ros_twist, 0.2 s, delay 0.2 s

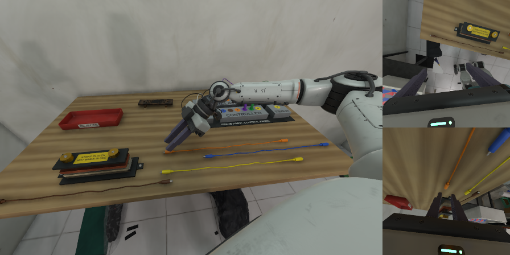R 481 -129 55, 14 69 -71, -98 20 0, 30. L 411 326 287, 0 0 -100, 0 -100 0, 128. Base. Head -29 42. Camera 144 -40 438, 66 -36 -66, -48 -88 0

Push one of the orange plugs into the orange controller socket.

right_twist: {linear: {x: 0.004, y: -0.001, z: -0.054}, angular: {x: 0.00, y: 0.00, z: 0.00}}
right_gripper: {position: 0.030}
left_twist: {linear: {x: 0.000, y: 0.000, z: 0.000}, angular: {x: 0.00, y: 0.00, z: 0.00}}
left_gripper: {position: 0.128}
cmd_vel: {linear: {x: 0.000, y: 0.000}, angular: {z: 0.00}}
head: {pan: 0.00, tilt: 0.00}
